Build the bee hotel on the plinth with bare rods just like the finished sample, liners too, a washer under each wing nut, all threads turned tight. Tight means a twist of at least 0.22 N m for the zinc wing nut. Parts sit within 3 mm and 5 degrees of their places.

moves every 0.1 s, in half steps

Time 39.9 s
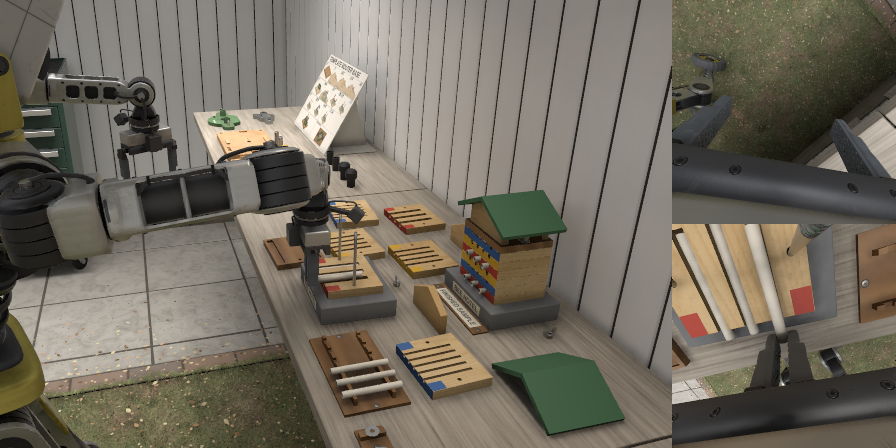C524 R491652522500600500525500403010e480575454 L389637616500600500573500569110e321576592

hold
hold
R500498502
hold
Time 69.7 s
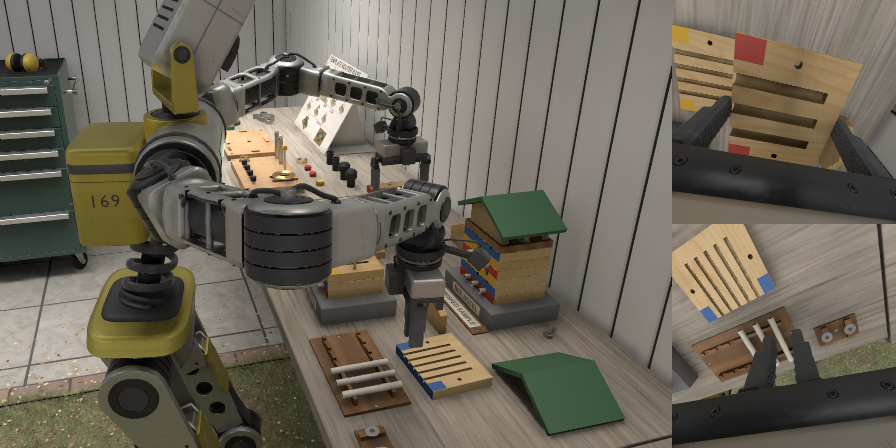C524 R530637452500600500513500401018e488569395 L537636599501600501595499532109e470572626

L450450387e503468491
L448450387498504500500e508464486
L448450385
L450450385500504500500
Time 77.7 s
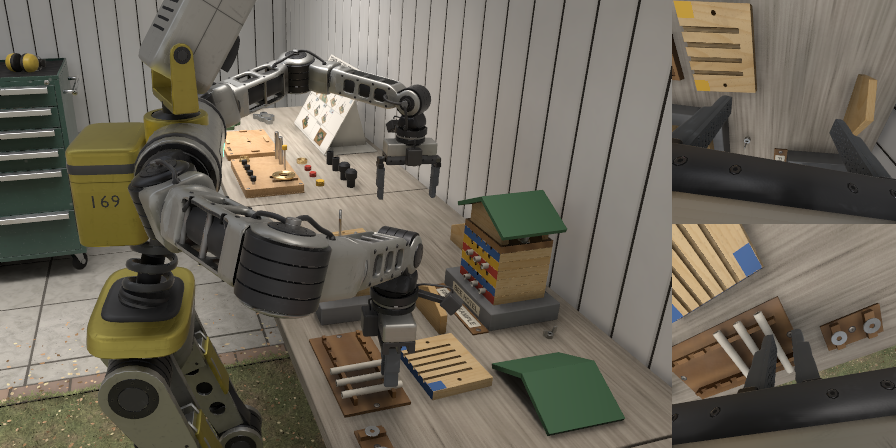C524 R522654451500600500509500400018e487576393 L541634588499600499599501515110e477571620

L508524513
hold
L500500500500500500500
hold
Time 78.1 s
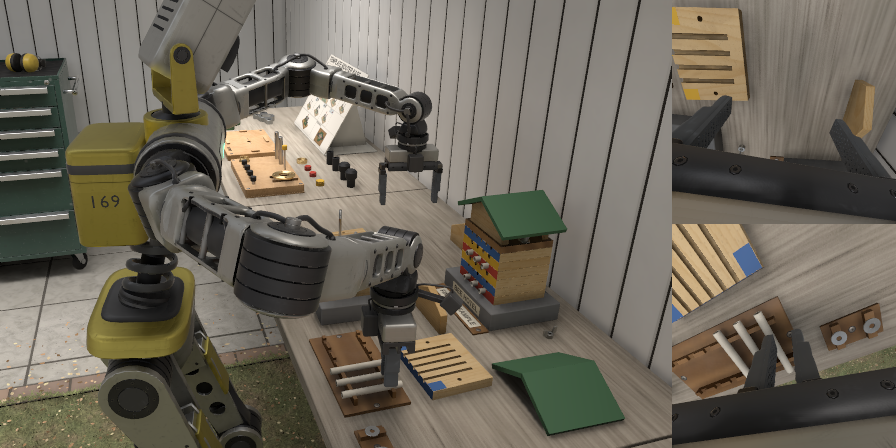C524 R522654451500600500509500400018e487576393 L542637590500600500599500515110e478572620

hold
B499500501
B491500508
B477500520
R496498503 B461499533
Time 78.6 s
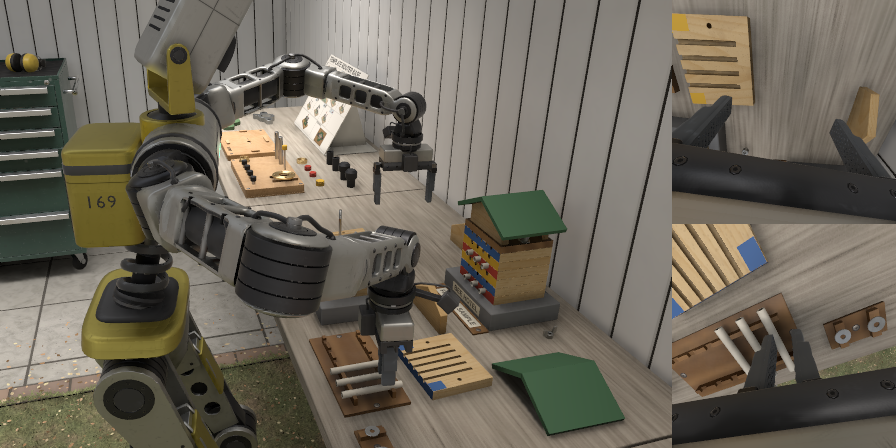C524 R520655453500600500512500401018e486576394 L537638593499600500599501517110e471572621

R496496503 L494496501 B450498542
L496498501 B445498547
B447498546
B455498539
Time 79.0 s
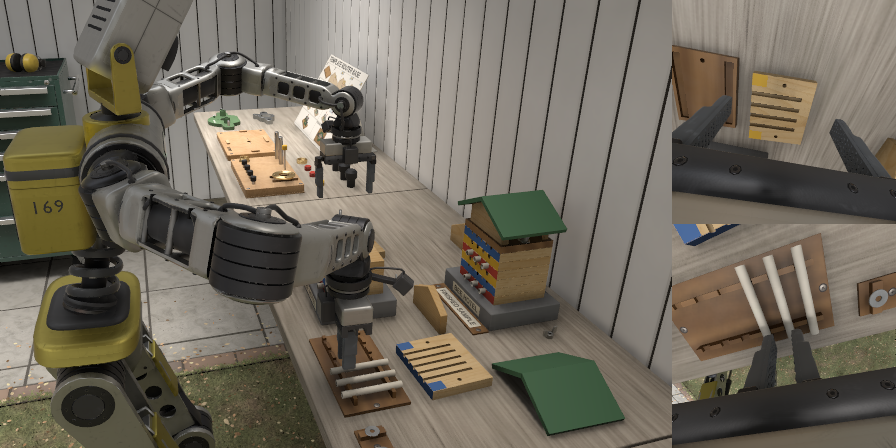C524 R503654463500600500525500403018e478576399 L502637603500600500595500530110e433572622

B468499528
B484499514
R502502500 L506502499
hold
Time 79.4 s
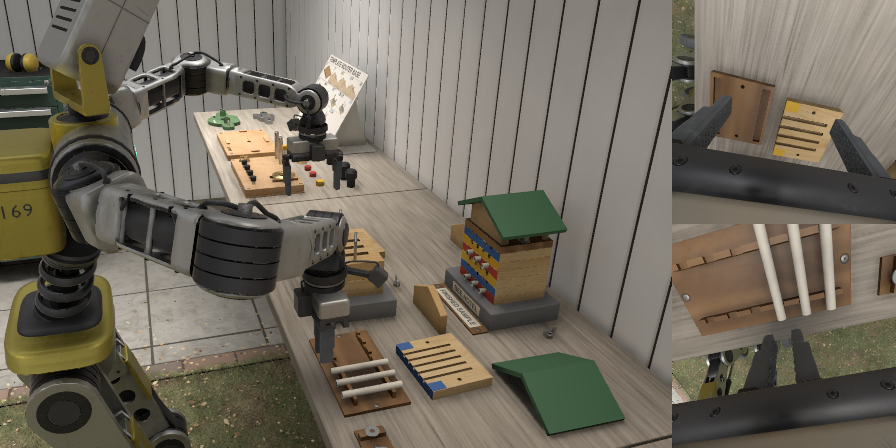C524 R497654465500600500530500405018e475576401 L488637605500600500594500535110e418572621

R502502498
hold
hold
hold
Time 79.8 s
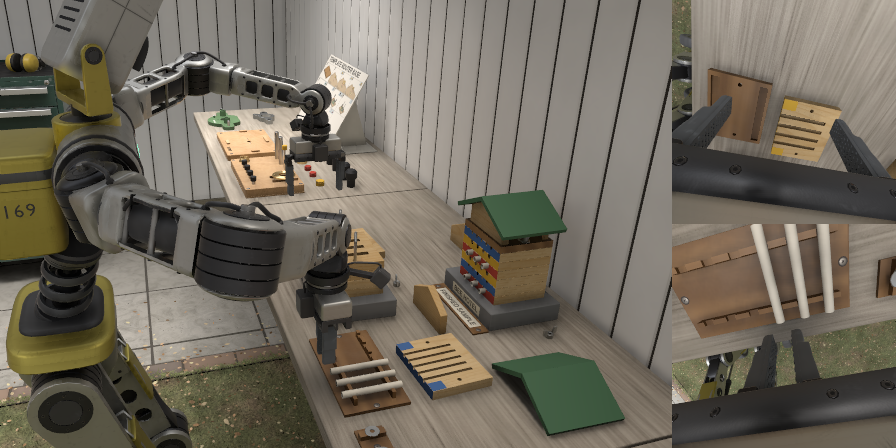C524 R497654465500600500530500405018e475576400 L489637605500600500594500535110e419572621

R507520503
R509540507
R509544507
R505536503502500500497
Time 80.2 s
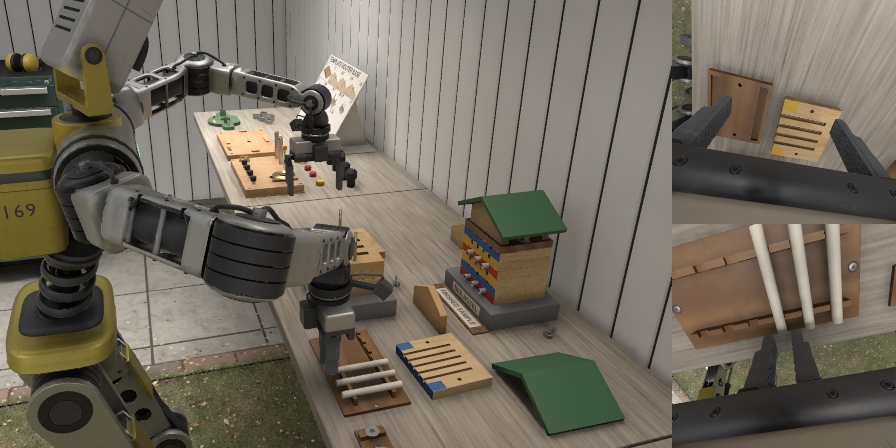C524 R499661466500600500530500405018e478578403 L489637605500600500594500535110e419572621

R500520500502500500496
R500506500500500500497
hold
R500500500500500500497
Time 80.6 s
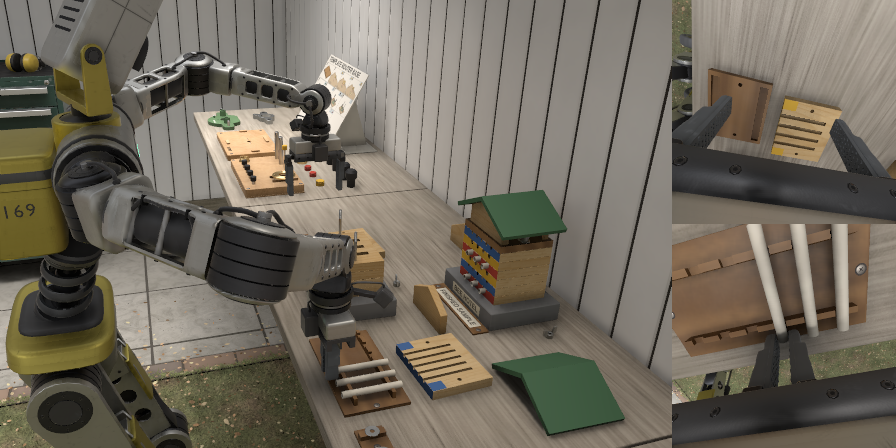C524 R499663466500600500530500405012e478579403 L489637605500600500594500535110e419572621

hold
R500496500
R500476500
R499450504
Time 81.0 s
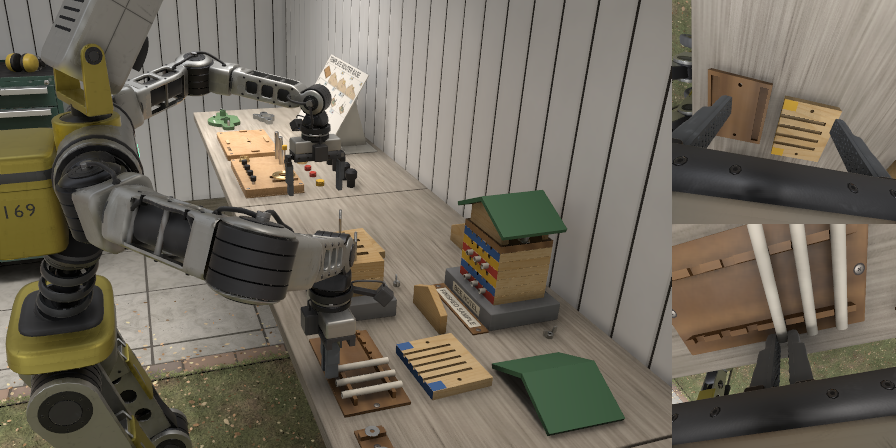C524 R499661466500600500530500405010e478578403 L489637605500600500594500535110e419572621

R495422515
R491400530e501462508
R486396547500502500500e513454526
R481402564e524452545
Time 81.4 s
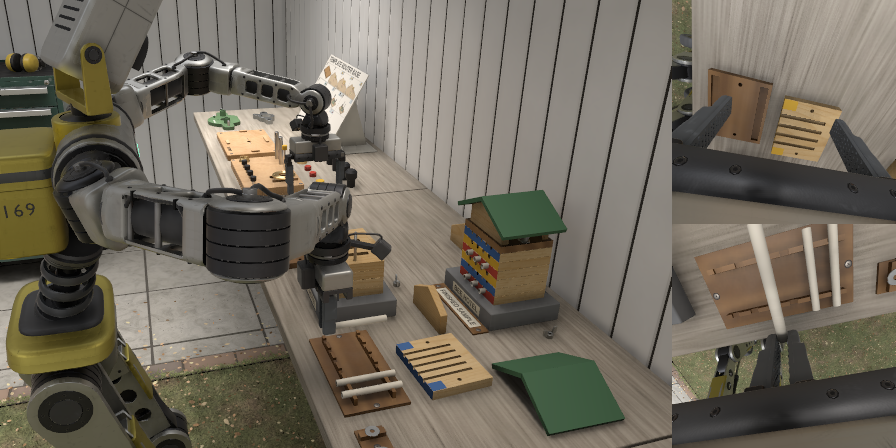C524 R497642472501600501530500404010e478571404 L489637605500600500594500535110e419572621

R474416582e533454561
R470428595500502500500e536450579
R467444603e536454593
R466456607500502502500e534462600
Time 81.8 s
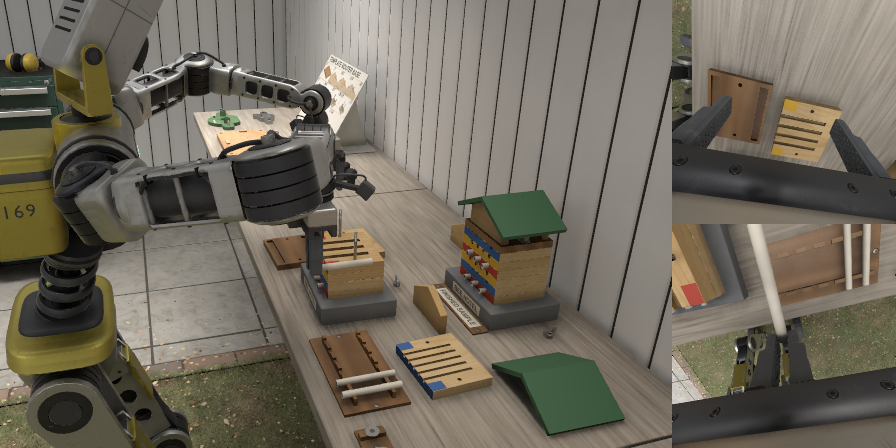C524 R491626491501600500528500404010e485561420 L489637605500600500594500535110e419572621

R464468610500502502500e527466609
R462478610e519472612
R464486610502502500500e511480612
R466496607502502500500
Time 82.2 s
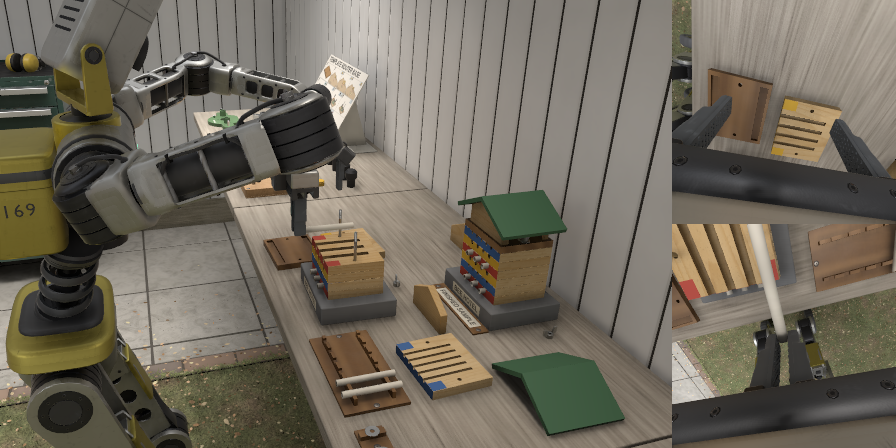C524 R483621515500600500527500404010e489554444 L489637605500600500594500535110e419572621

R468516599500502500500
R472536586500502500500
R484558558
R497570531
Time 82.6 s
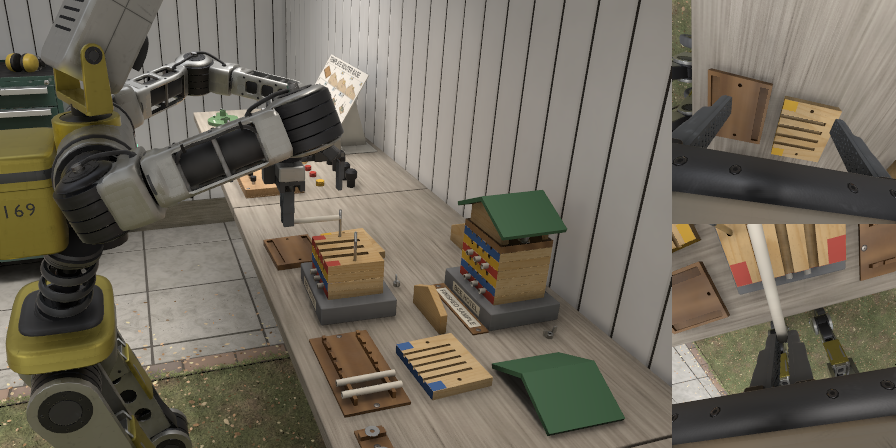C524 R477628533500600499526499403010e490558464 L489637605500600500594500535110e419572621

R521560517
R543542515e506526509
R551530511e503516506
R544522511
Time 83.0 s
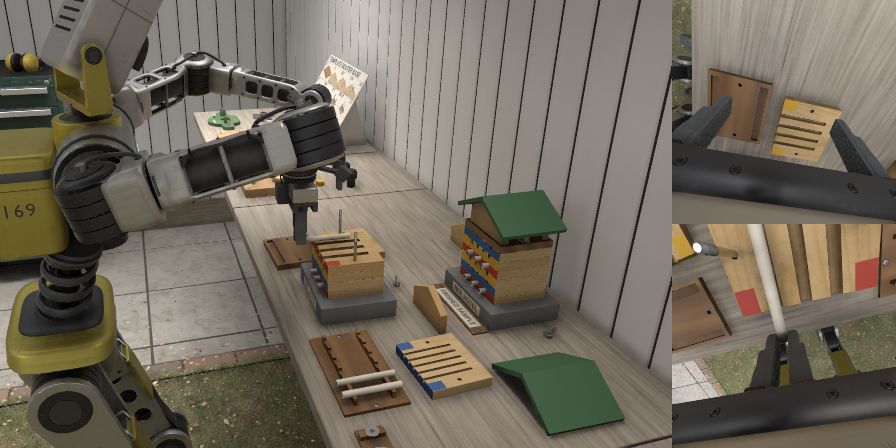C524 R484638536500600500526500403010e491564467 L489637605500600500594500535110e419572621

R527512505
hold
hold
hold
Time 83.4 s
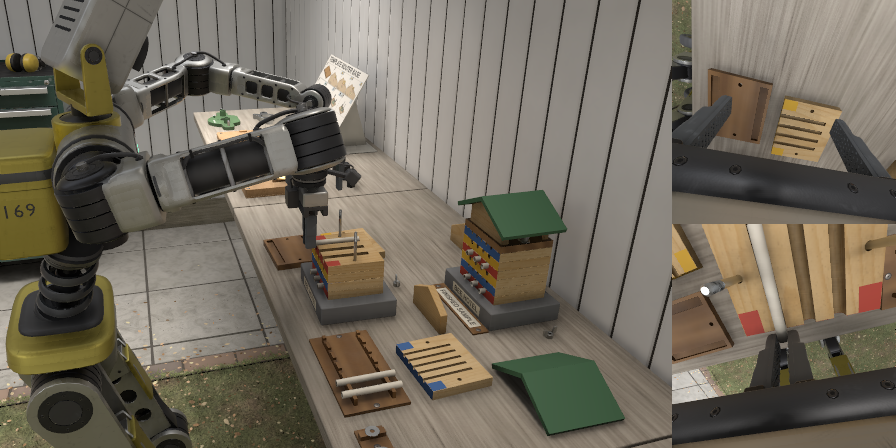C524 R488639537500600500526500403010e491565468 L489637605500600500594500535110e419572621

R500508500
R500514500502500500508
R500512500
hold
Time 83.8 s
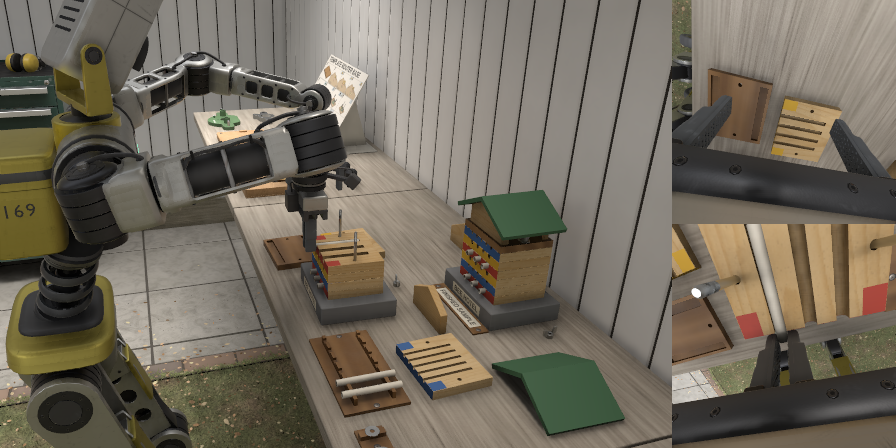C524 R488641537500600501526501403010e492566467 L489637605500600500594500535110e419572621

hold
hold
hold
R500498500
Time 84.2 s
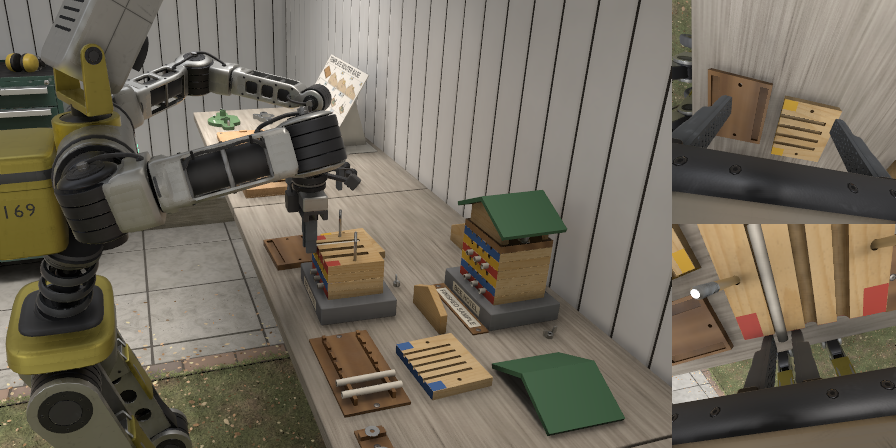C524 R488641537500600501526501403018e492566467 L489637605500600500594500535110e419572621

R498482498
R493466495
R495468485
R503482469500498500500
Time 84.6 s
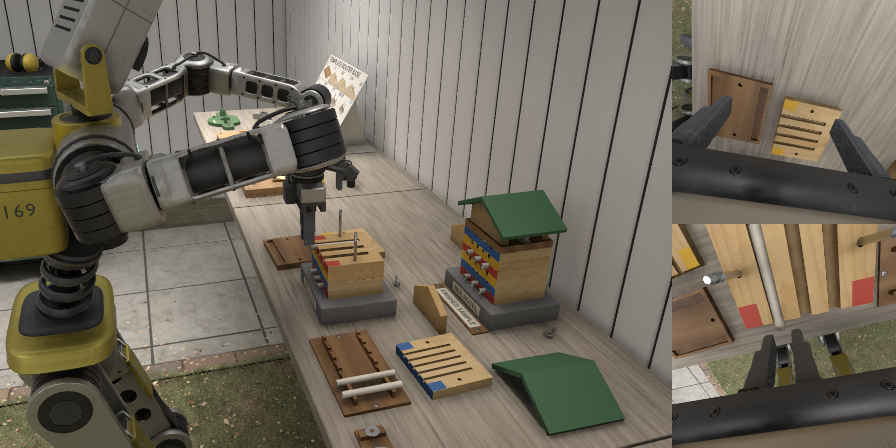C524 R487636535500600501526501403018e491563465 L489637605500600500594500535110e419572621

R510502439
R515516410
R518524393
R519526387498498500500e497502399
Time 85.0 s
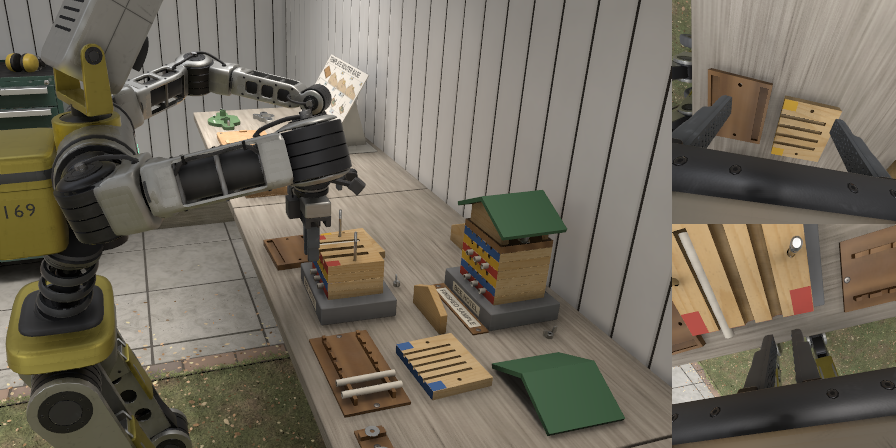C524 R489638521500600501527501404018e493564448 L489637605500600500594500535110e419572621

R517530385
R517528385
R519530385500498500500
R518530383
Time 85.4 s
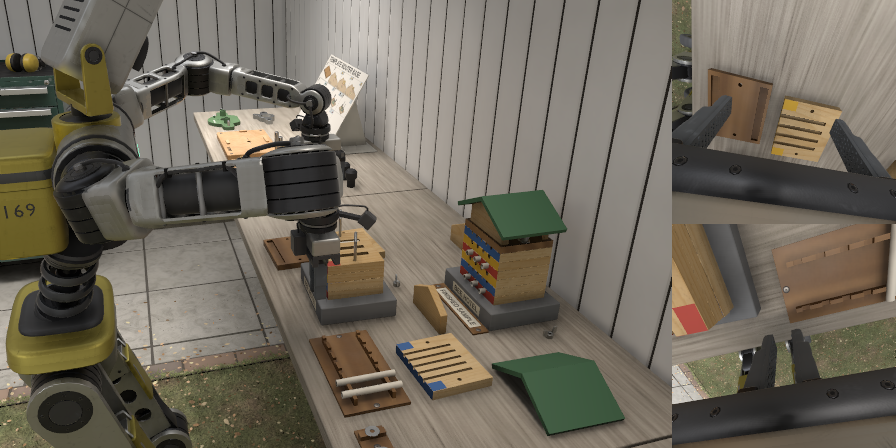C524 R494645494500600501528501404018e489566425 L489637605500600500594500535110e419572621

R516530383
R517528385498498500500e447522404
R517530389
R517530400e442538423
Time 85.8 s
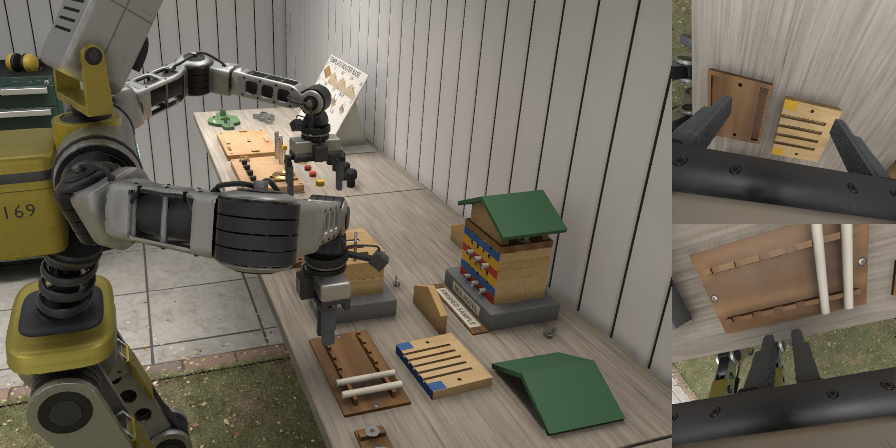C524 R497651469500600501529501404018e478572404 L489637605500600500594500535110e419572621

R511530425
R508528454
R504518479
hold
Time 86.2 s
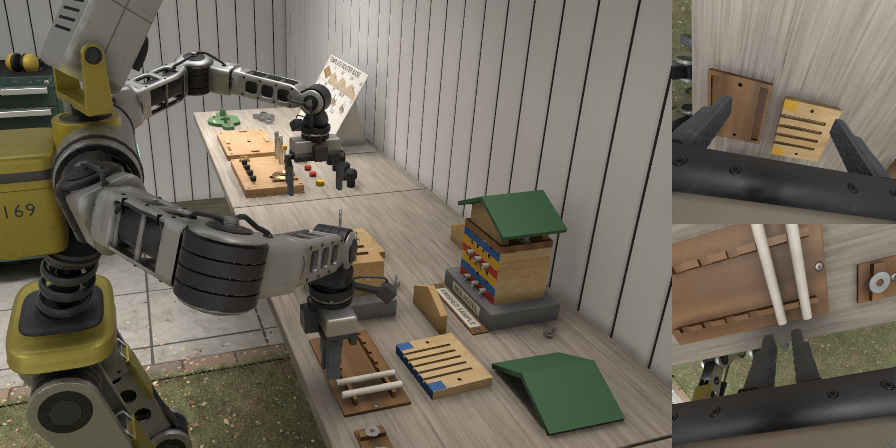C524 R499657458500600500529500404018e471577396 L489637605500600500594500535110e419572621

hold
hold
R500500502
hold
R502500502
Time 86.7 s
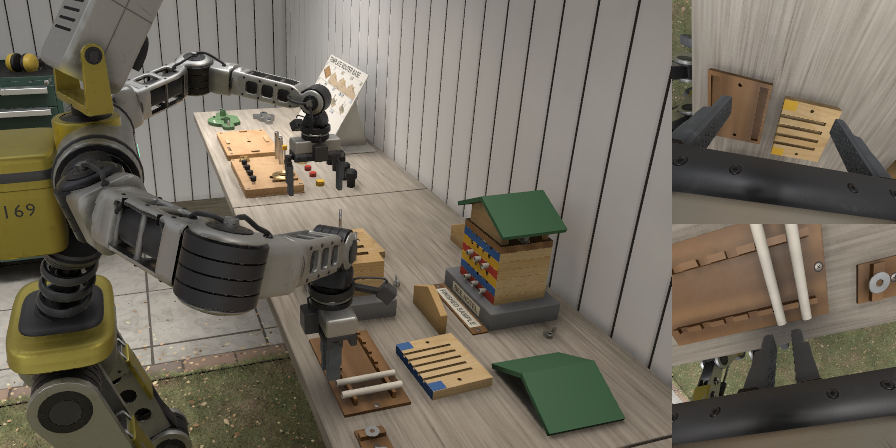C524 R499657458500600500529500404018e471577396 L489637605500600500594500535110e419572621

R502500502
hold
hold
R507514503500498500500
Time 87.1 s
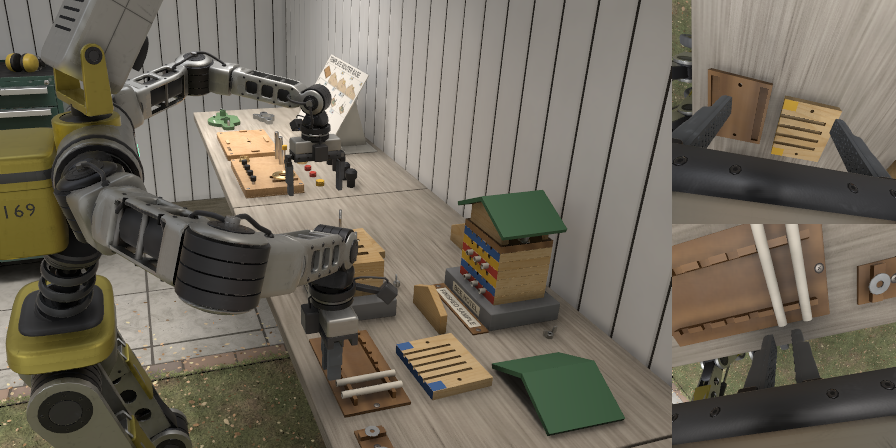C524 R499657458500600500529500404018e471577396 L489637605500600500594500535110e419572621

R513528504
R511532504
R504526501500500500497
R500516500
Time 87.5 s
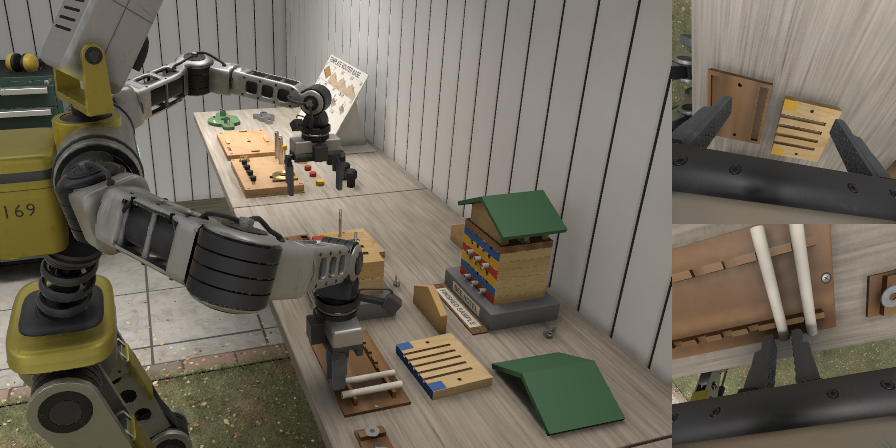C524 R501663459500600500530500405015e474579399 L489637605500600500594500535110e419572621

R500506500500500500497
hold
R500500500500500500497
hold
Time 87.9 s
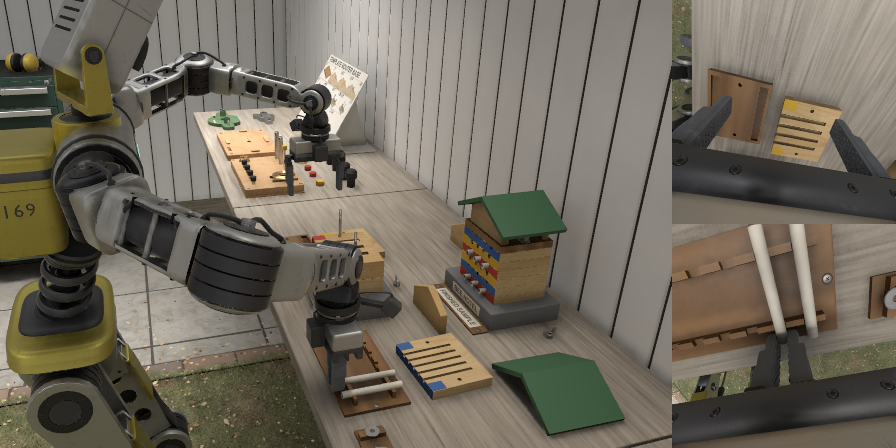C524 R501663459500600500530500405010e474579399 L489637605500600500594500535110e419572621

R500496500
R498476502
R499450504
R496420515
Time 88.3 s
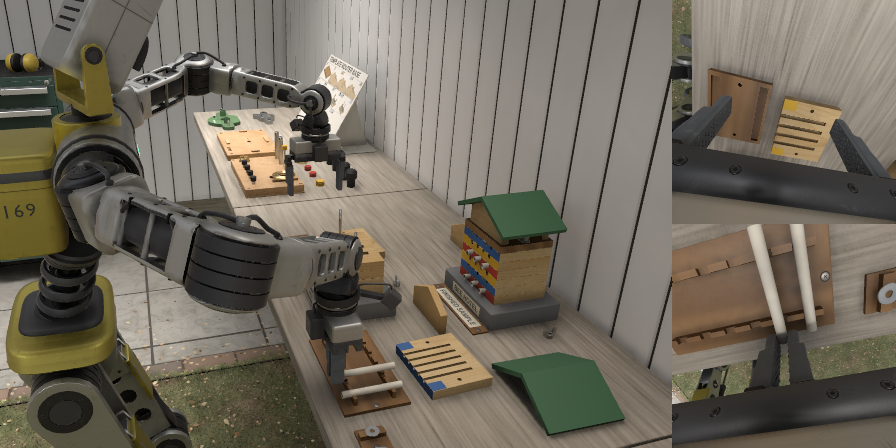C524 R501658459500600500530500405010e473578398 L489637605500600500594500535110e419572621

R491400528
R484396547e511460516
R479402565500502500500e525452536
R474416582e536450555
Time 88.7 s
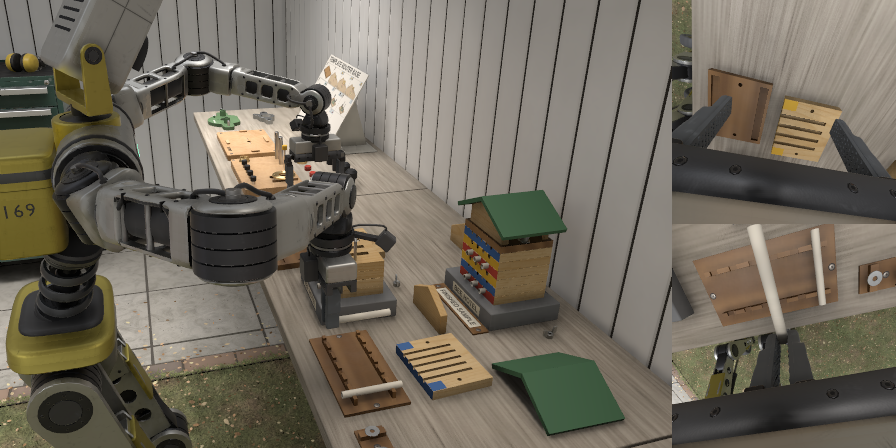C524 R498637469501600500529500404010e475570401 L489637605500600500594500535110e419572621

R469430593500502502500e543452572
R467444601500502502500e543450586
R464456608
R463468612500502500500
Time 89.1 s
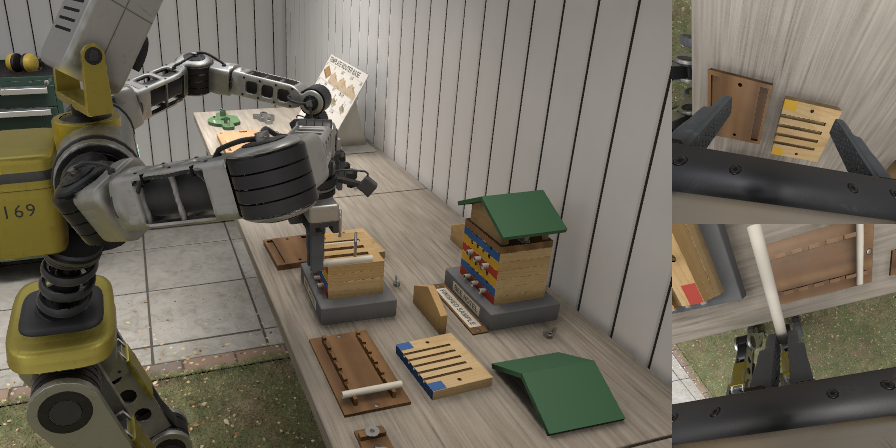C524 R491624490500600500528500404010e484559419 L489637605500600500594500535110e419572621

R463476612
R464486610502502500500e521474608
R466496605502502500500e513480607
R468516597502502500500e510496602
